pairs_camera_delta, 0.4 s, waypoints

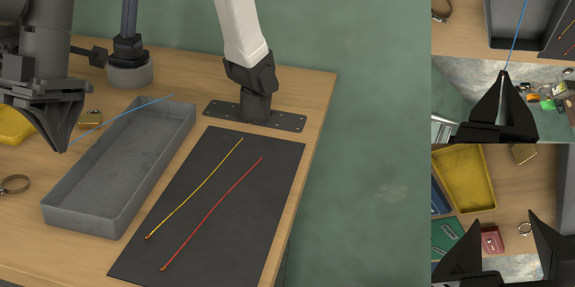R -306 -115 815, -6 82 57, 94 23 -24, 75. L -203 0 648, -15 97 19, 91 22 -37, 5. Camera 1285, 2 -84 -55

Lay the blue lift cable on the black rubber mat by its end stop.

R: position x=+0 y=+0 z=+0 rotation rx=+0.0 ry=-0.1 rz=+0.0 | L: position x=+138 y=+39 z=-57 rotation rx=+0.7 ry=-4.5 rz=-3.3 grip=-5
